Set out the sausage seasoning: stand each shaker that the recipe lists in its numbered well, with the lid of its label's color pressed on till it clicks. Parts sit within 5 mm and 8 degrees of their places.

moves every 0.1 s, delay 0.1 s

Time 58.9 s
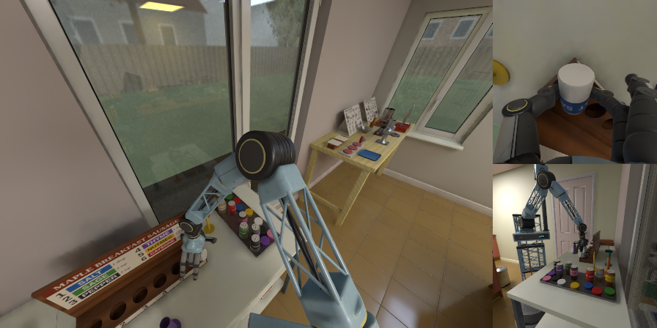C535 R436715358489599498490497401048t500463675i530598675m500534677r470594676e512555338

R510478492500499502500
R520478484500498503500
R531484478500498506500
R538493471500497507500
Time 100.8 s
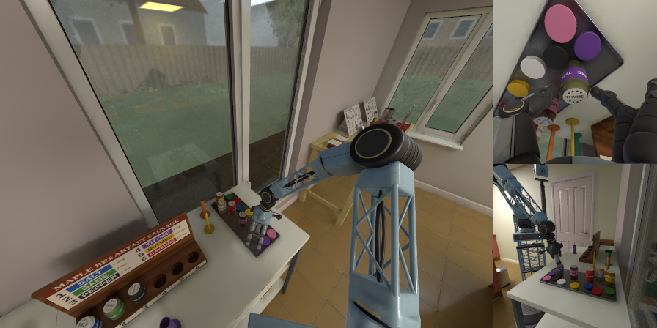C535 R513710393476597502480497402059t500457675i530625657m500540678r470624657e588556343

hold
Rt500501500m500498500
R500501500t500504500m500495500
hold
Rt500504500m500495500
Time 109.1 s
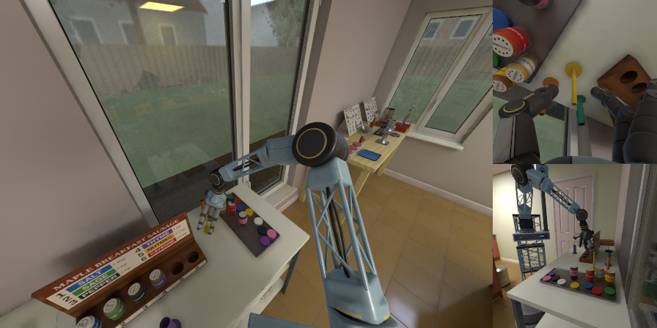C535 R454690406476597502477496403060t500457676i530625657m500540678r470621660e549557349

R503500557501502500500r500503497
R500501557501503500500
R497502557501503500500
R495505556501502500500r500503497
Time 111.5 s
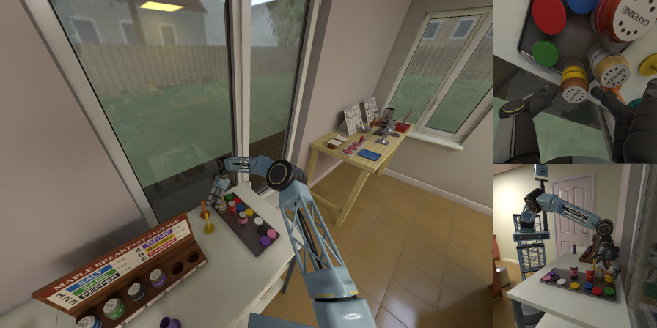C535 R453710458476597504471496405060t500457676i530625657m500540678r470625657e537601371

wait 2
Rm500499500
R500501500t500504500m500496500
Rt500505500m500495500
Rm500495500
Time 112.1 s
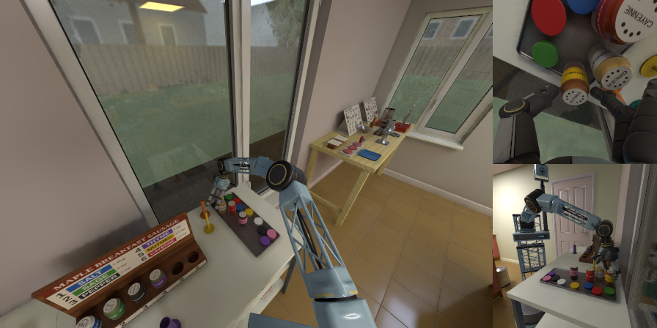C535 R453710458476597504470497405055t500460676i530625657m500538678r470625657e537602371

Rt500505500m500495500
Rt500503499m500496499
R501498500t500510498i500497503m500485496r500495504
R501492500t500517496i500493506m500474492r500493506
R500483500t500519495i500491507m500471491r500493506
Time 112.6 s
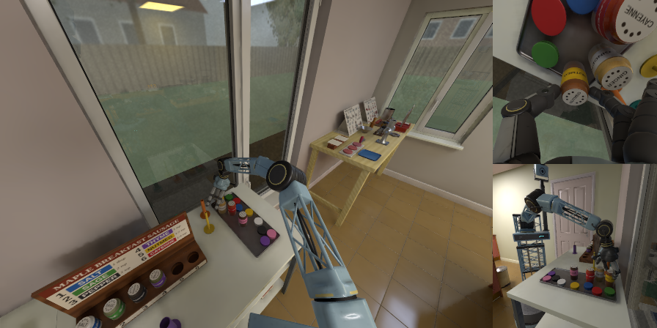C535 R453709458476597504470497405049t500462676i530622659m500535677r470621660e537601370

R500472499t500520495i500492506m500471491r500492506
R500463499i500492506m500471491r500492506
R501453497i500492505r500492506
R501449492i500492505r500492505
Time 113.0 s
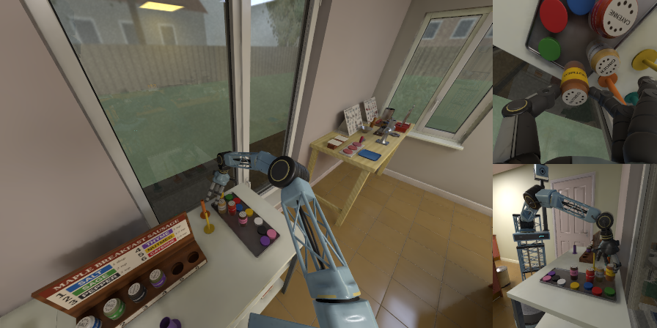C535 R453695457476597504470497405048t500463676i530612667m500534677r470612667e539593368

R503453480i500492505r500492505
R504463467500499500500i500492505r500492505
R507478455500498500500i500492505r500492505
R508490448499498500500
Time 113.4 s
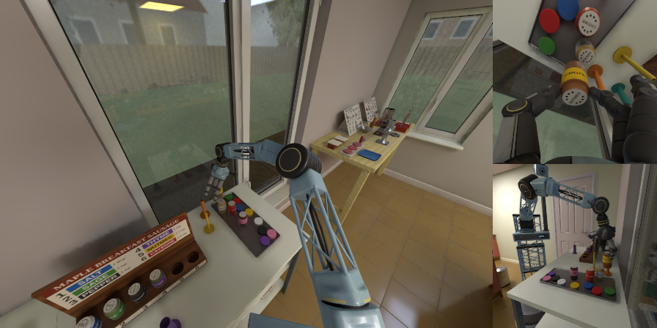C535 R455680445476597505471498404048t500463676i530602673m500534677r470603673e545575361

R508497445499498500500
R507499445499497500500
R505499444499497500500
R503500445
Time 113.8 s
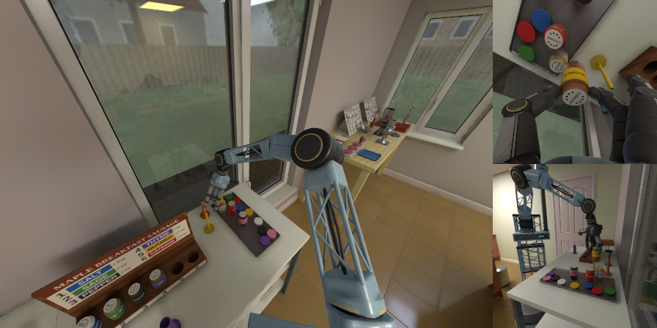C535 R457679422476597504475498403048t500463676i530599675m500534677r470599675e552560352

R499500445499498500500
R496499445499497500500
R491499446499497500500
R487499447
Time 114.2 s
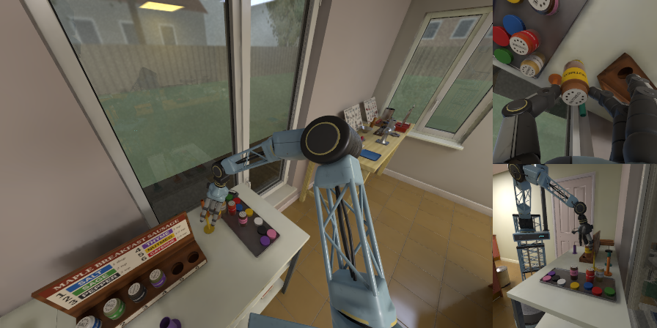C535 R456679399475597503477498403048t500463676i530599675m500534677r470599675e552549342

R482500448499498500500
R478499449499498500500
R474499452499498500500
R470499455499498499500
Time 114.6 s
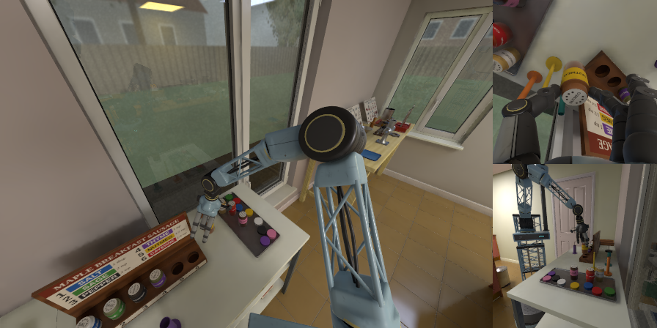C535 R447679378475597502480497402048t500463676i530599675m500534677r470599675e546542335

R465500458
R463501460499498500500
R462502461
R462505462
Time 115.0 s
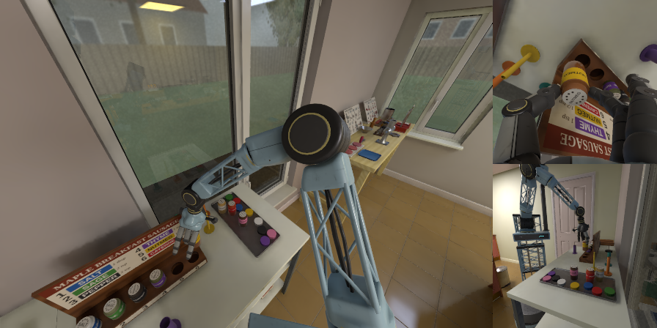C535 R432680361476597501482497402048t500463676i530599675m500534677r470599675e534540331

R462512463500499500500
R464520466500498500500
R472528474
R481532482
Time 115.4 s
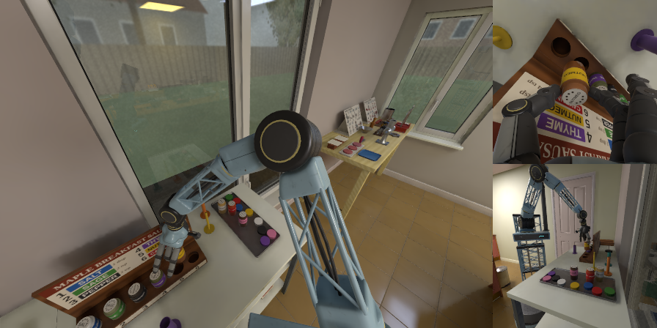C535 R419686349476597500483496401048t500463676i530599675m500534677r470599675e522542329

R491528490
R497520496
R500509499
R501503500
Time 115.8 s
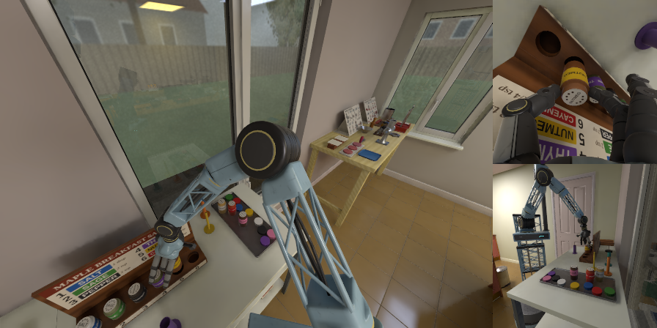C535 R415697345476597500484496401048t500463676i530599675m500534677r470599675e512548331

hold
hold
hold
R500505499
R500511499501500500500
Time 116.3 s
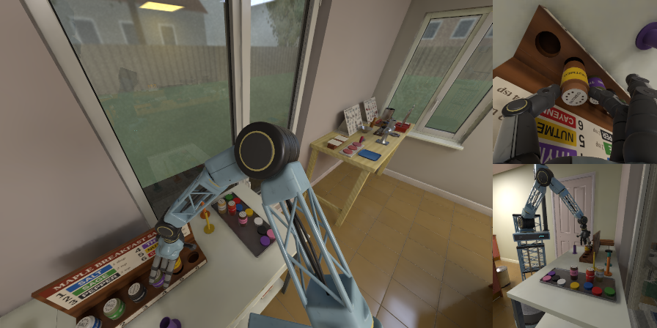C535 R415698345476597500484496401048t500463676i530599675m500534677r470599675e511548331

R500514499
R500512500
R501512500
R501513500
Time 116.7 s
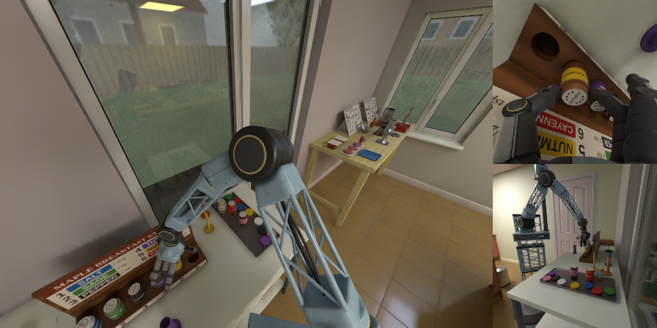C535 R415703345476597501484497401048t500463676i530599675m500534677r470599675e508550331

R500513500
R500511500
R500506500
hold
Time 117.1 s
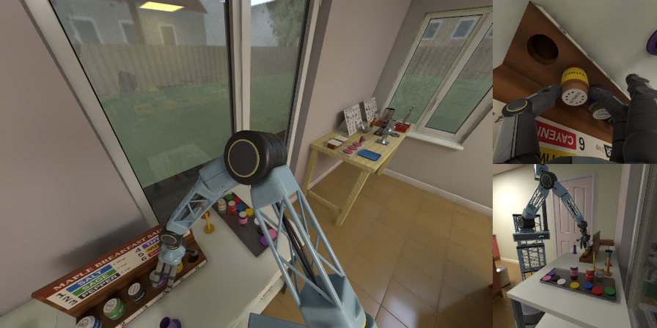C535 R414708345476597501484497401048t500463676i530599675m500534677r470599675e505553332

hold
R501501500t500515496i500499500m500478494
Rt500505499i500499500m500492499
Rt500499500i500501500m500500501
Ri500501500m500501500
Rt500499500
Rt500499500m500500499
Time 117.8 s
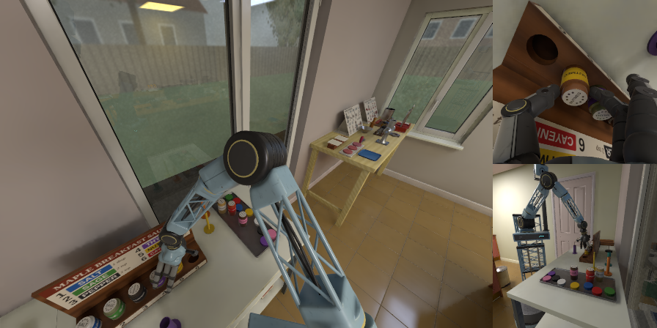C535 R415708345476597501484497401053t500461676i530599675m500537678r470599675e505553332

Rt500497500m500502500
Rt500496500m500503500
hold
R501493499t500498500i500509494m500502500r500510494
R502484498i500517489r500517489
R512475502i500519487r500519487
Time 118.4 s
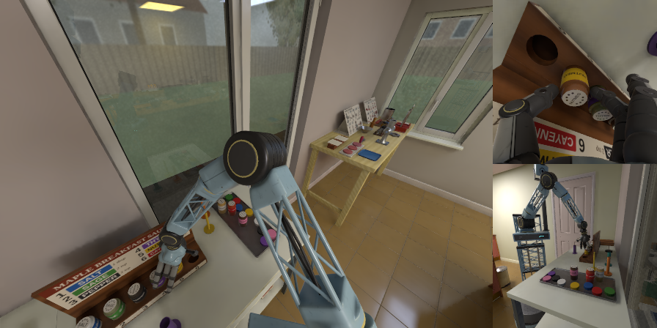C535 R415707345476597501484497401059t500457676i530603673m500539678r470603673e507551331

R524471508i500516489m500501500r500514490
R534477520i500510492r500510492
R538488531i500506495r500506494
R539497539r500504496
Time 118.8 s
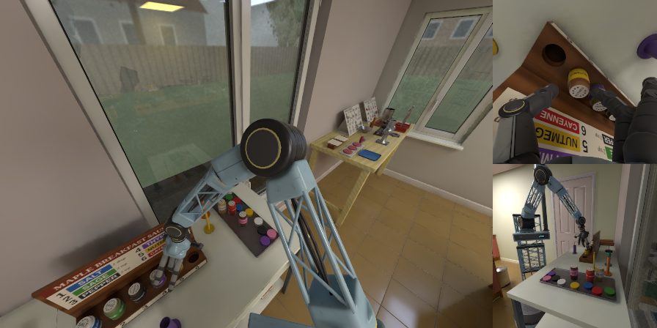C535 R423697348476597502484498401059t500457676i530621660m500540678r470620661e517546331

R538501543i500502498
R536500545
R534500546
R532500547
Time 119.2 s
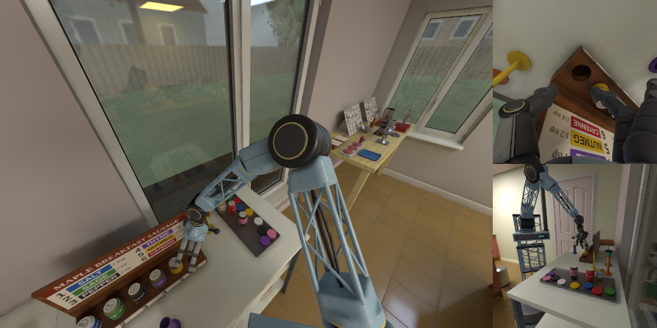C535 R439696365476597501484497401060t500457676i530624658m500540678r470624657e533547339

R530501548500499500500
R528500548
R528501549
R526500549
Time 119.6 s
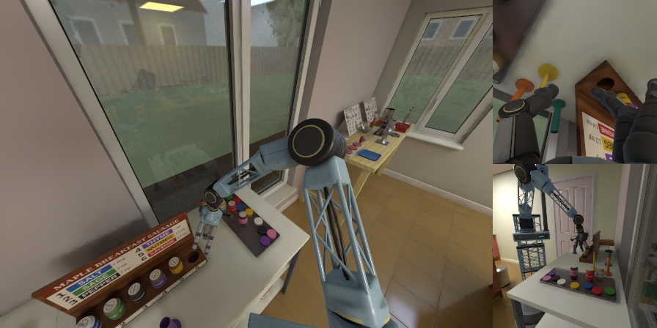C535 R451696385476597501485497401060t500457676i530624657m500540678r470624657e547554347

R525500550
R524500551
R524501551
R523501551
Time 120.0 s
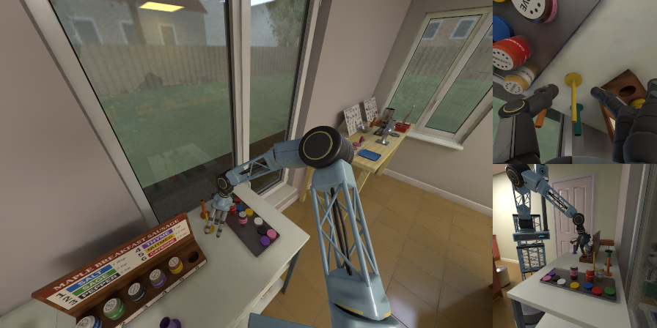C535 R463696409476597500485497401060t500457676i530624657m500540678r470624657e559565355

R523502551
R522505548
R520509544
R514512532
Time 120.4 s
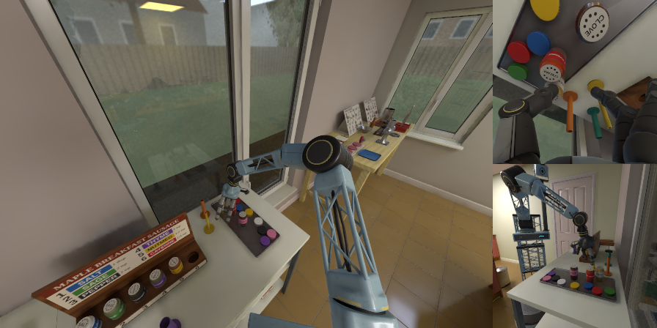C535 R473698429476597500485496401060t500457676i530624657m500540678r470624657e564576361

R508514519
R503510507501500500500
R501504501
hold
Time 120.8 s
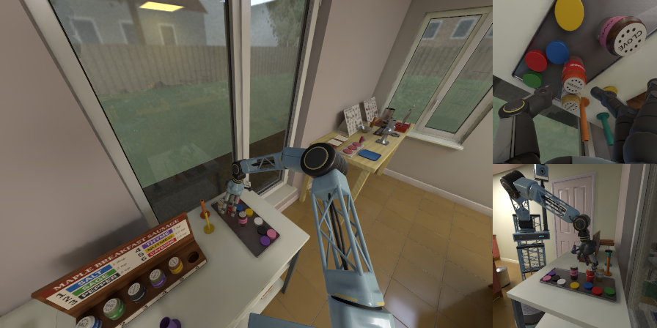C535 R476703436476597500485496401060t500457676i530624657m500540678r470624657e564580364

R500499500
hold
hold
hold
R500508500
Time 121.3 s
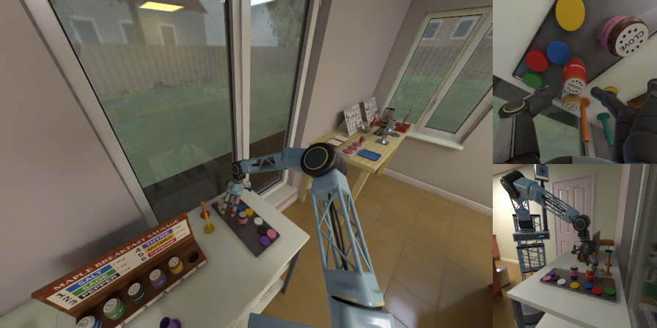C535 R476703437476597501485497401060t500457676i530624657m500540678r470624657e564580363

R500515500
R500518500
R500515500
R500509499
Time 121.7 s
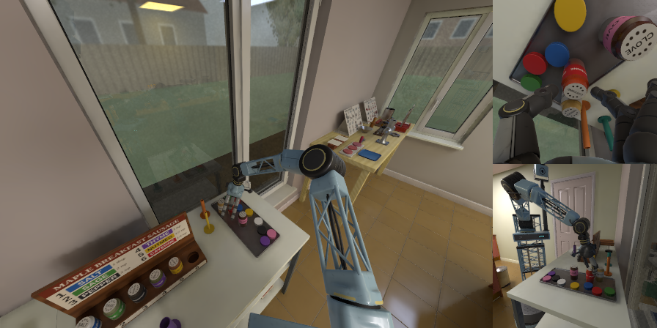C535 R476708437476597501485497401060t500457676i530624657m500540678r470624657e563584365

hold
hold
hold
R501500500t500503500m500497500
R501501500t500505500m500495500
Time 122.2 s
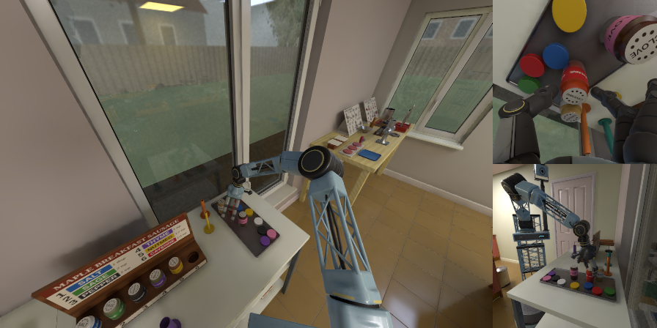C535 R476710437476597501485497401060t500457676i530624657m500540678r470624657e563584365

hold
Rt500505500m500495500
R500500500t500501500m500499500
Rt500507499i500497503m500489498r500498502
R500498500t500514497i500493506m500478494r500495505
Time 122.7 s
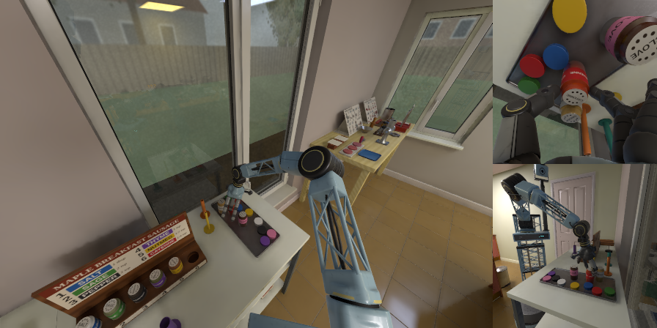C535 R476710437476597501485497401051t500461676i530624657m500536678r470624657e563584365

R500491499t500519495i500493506m500470491r500492506
R499480498t500519495i500492506m500472491r500492506
R497467492t500521494i500492506m500471490r500492506
R493459484i500492506r500492505
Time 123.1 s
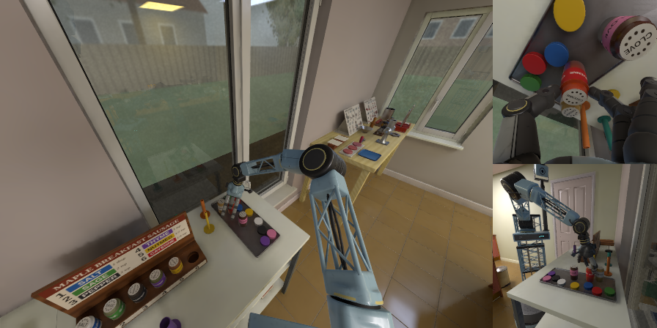C535 R476705436476597501485497401048t500462676i530616664m500534678r470616664e563582364

R488459473i500492505r500492505
R484466464i500492505r500492505
R480477456i500492505r500492505
R478485452499500500500i500492505r500492505
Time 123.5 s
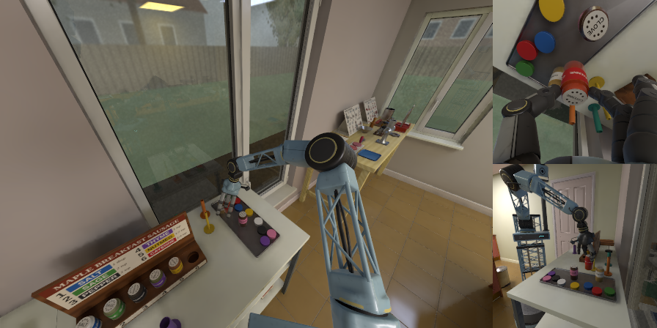C535 R469689422476597501485498401048t500463675i530605671m500534678r470605671e562565355

R477492450i500493504r500492504
R477497450i500496502r500493504
R476499450
R475500450i500498501r500496502
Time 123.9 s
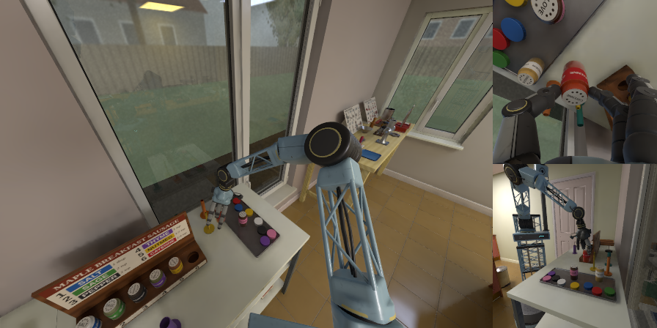C535 R461687403476597501484497401048t500463675i530599675m500534678r470598675e558557350

R474499451
R473499451
R472499452
R471500453499501500500
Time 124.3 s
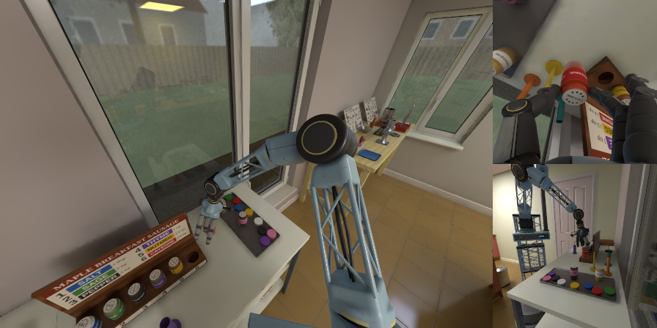C535 R448687380476597501484497401048t500463675i530598676m500534678r470594677e547548341

R470502455
R469505456
R471512462
R476518470
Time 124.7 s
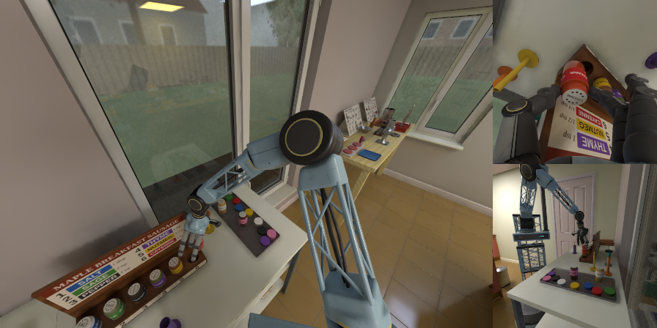C535 R437689364476597501483497401048t500463675i530598676m500534678r470594677e537545337

R484520483
R492517494
R498509500
hold
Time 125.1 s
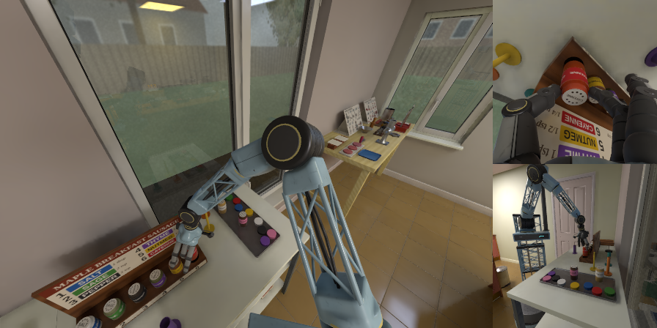C535 R431697358476597500483496401048t500463675i530597676m500534678r470594677e527548337

hold
hold
hold
R500506500
R500511499501500500500
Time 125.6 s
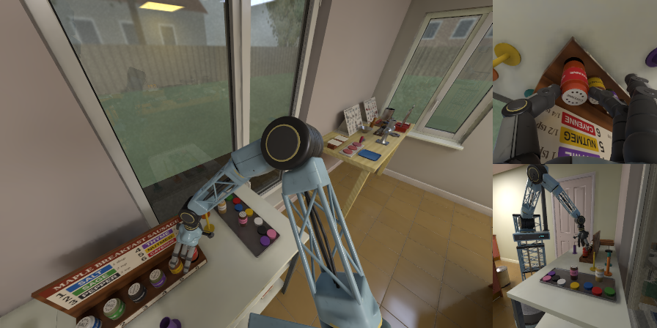C535 R431697358476597500484496401048t500463675i530597676m500534678r470594677e527548337

R500513499
R500511500
R500512500
R500514500
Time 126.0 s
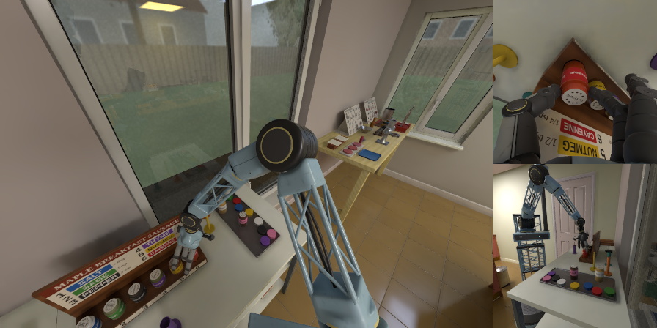C535 R431702358476597501484497401048t500463675i530597676m500534678r470594677e523551339

R500514500
R501511500
R501505499
hold
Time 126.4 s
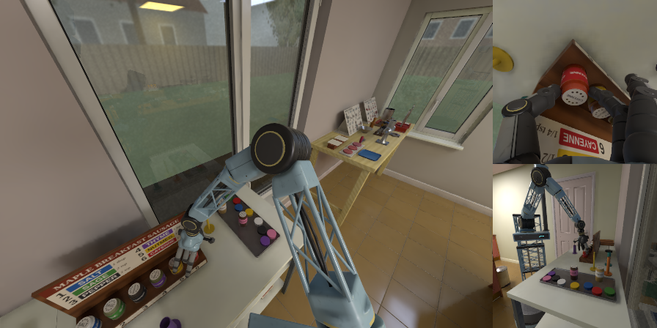C535 R431708358476597501484497401048t500463675i530597676m500534678r470594677e520553340

R500500500
hold
hold
hold
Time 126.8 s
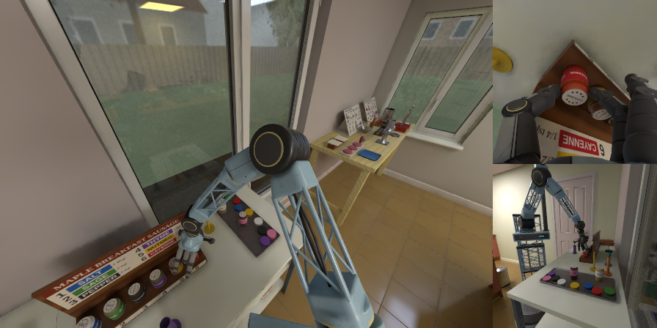C535 R430708358476597501484497401048t500463675i530597676m500534678r470594677e520553340

hold
hold
R500501499
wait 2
R501502500t500515497m500477494
Rt500505499m500492499
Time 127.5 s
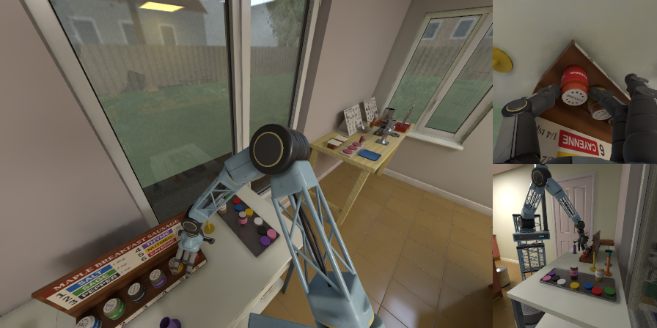C535 R430708358476597501484497401049t500463675i530597676m500534678r470594677e520553340

Rt500499500m500500501
Rm500501500
Rt500499500
Rt500499500m500500499
Rt500497500m500502500
Rt500496500m500503500
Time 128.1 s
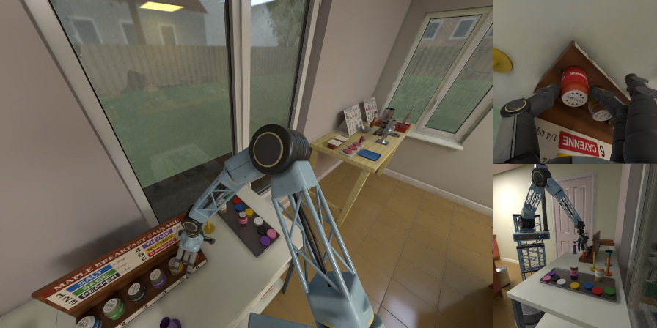C535 R431708358476597501483497401056t500459676i530597676m500538678r470594677e520553340

R500500500m500503500
R503496500t500499500i500510494r500511494
R509490500500502500500i500516490r500519490
R522487500500504501500i500516490m500501500r500523486
R538490500500507501500i500516489r500516489
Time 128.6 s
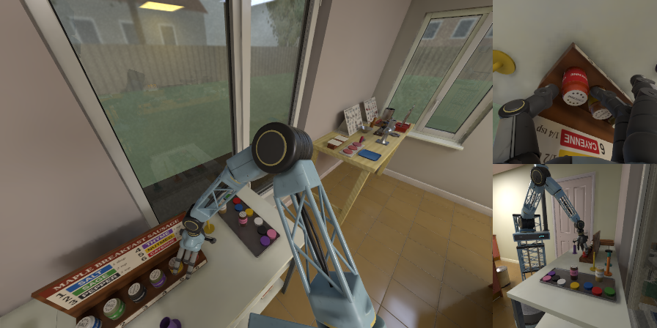C535 R435705358475597502481497402059t500458675i530611668m500540678r470613667e524550338

R549495506500509501500i500513490r500511491
R551498514500509501500
R547499525500509501500i500505496r500509492
R542500536500509501500r500504496
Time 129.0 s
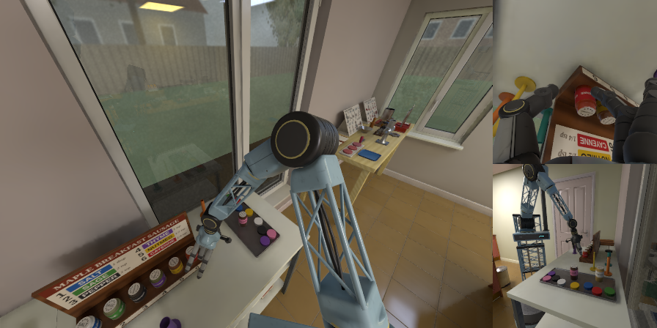C535 R455704364474596506468497405059t500458675i530623658m500540678r470622659e536544335

R535500544500508501500i500501499r500503497
R529500548500507501500r500504497
R524500550501506501500r500503497e525512514
R521500552501506501500i500503497e521514514
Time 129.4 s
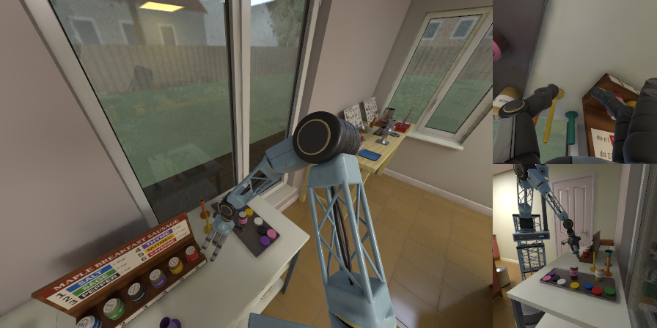C535 R466704380473596508459496409059t500458675i530622659m500540678r470623658e546546340

R518500553501505501500r500501499
R517500554500505500500
R516500554501505500500
R516500554501505501500
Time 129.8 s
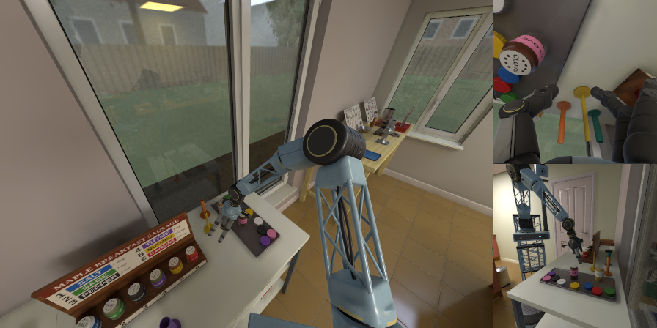C535 R475704406473596511452496412059t500458675i530622660m500540678r470625657e558555348

R516501553501505501500
R517503554501505501500
R516507553501505501500
R515512552501505500500
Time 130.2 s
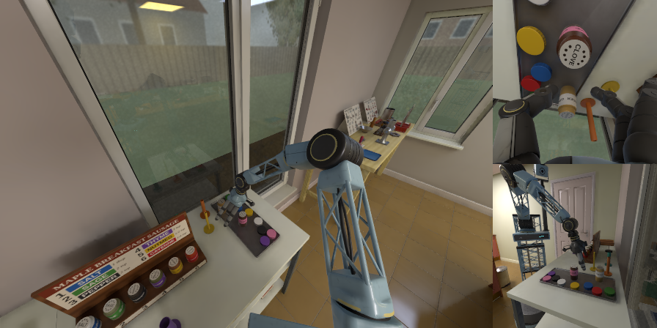C535 R481704425473595512447496415059t500458675i530622660m500540678r470625657e563563354

R514519547502505500500
R511527538502504500500
R507529524
R503525512501501500500
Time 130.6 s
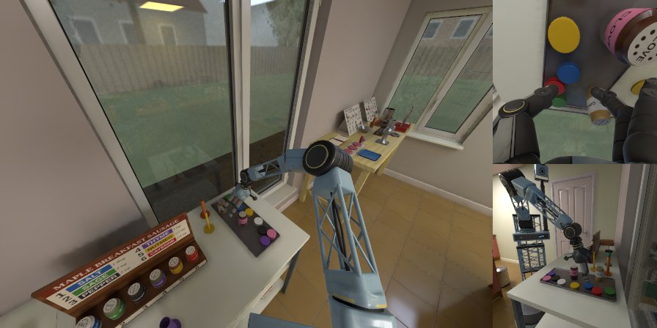C535 R487715444474595515442496419059t500458675i530622660m500540678r470625657e565580363

R501515504
R500506500
hold
hold
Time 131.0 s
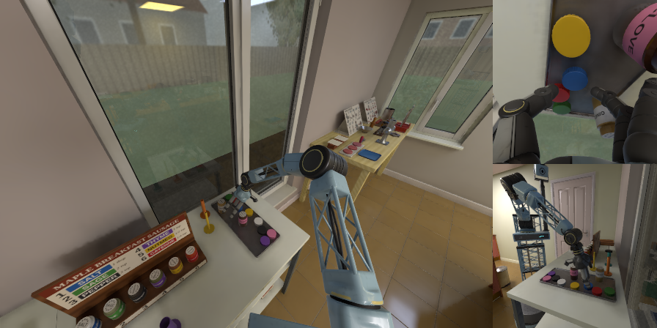C535 R487719445474595515442497419059t500458675i530622660m500540678r470625657e564582365

hold
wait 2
R500508500
R499515500
R499519500
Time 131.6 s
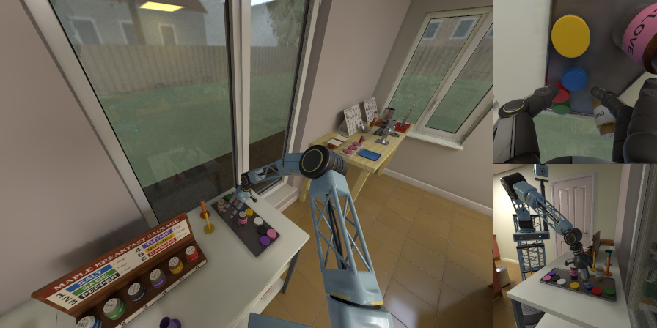C535 R487721446474595516442497419059t500458675i530622659m500540678r470625657e563584366

R500516500
R501509499
hold
Rt500499500
